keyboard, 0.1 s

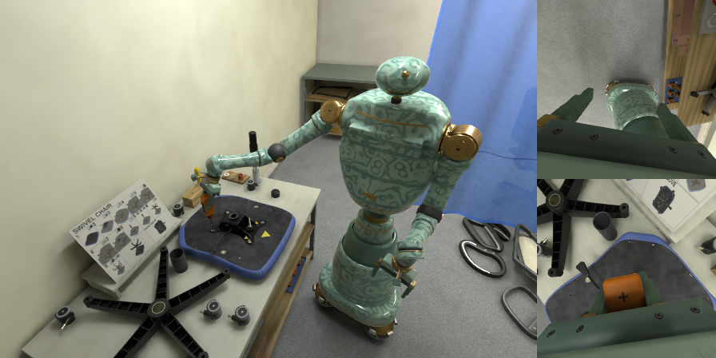R -337 865 1064, -33 91 -26, -61 0 79, 42. L 405 966 681, -12 99 10, -71 -16 68, 110. Base. Camera 1745, -3 57 82, 100 5 0

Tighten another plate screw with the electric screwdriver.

R> r3 x10
